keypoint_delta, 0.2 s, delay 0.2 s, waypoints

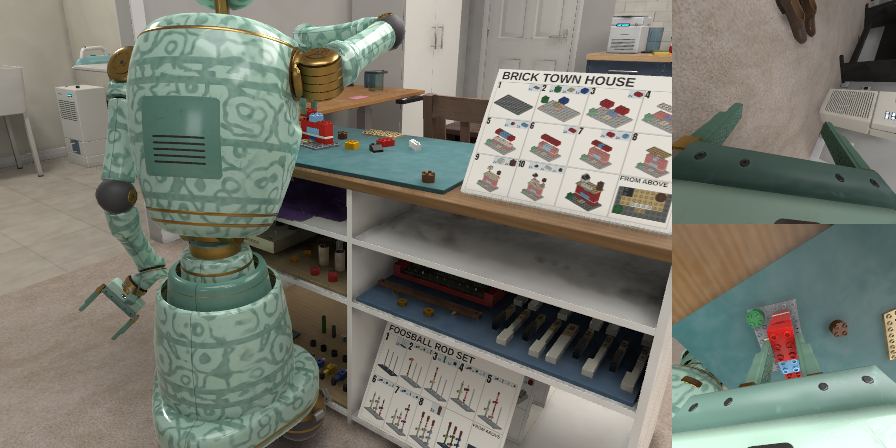R -88 254 1675, 1 100 0, 78 -1 62, 30. L -680 786 1292, -71 64 -28, -69 -72 11, 110. Base. Camera 1148, 0 36 93, 100 1 0

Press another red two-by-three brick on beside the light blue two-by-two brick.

R500508501524499516476499478 L500500501500499499499500499 B500500501
